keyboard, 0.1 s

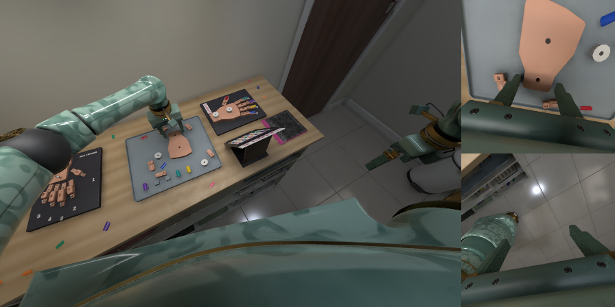R 476 416 206, 0 100 0, 98 0 21, 110. L -240 517 396, -1 100 -1, -91 -1 -42, 63. Base. Camera 548, 0 87 49, 100 0 0

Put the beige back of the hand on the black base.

L> f4
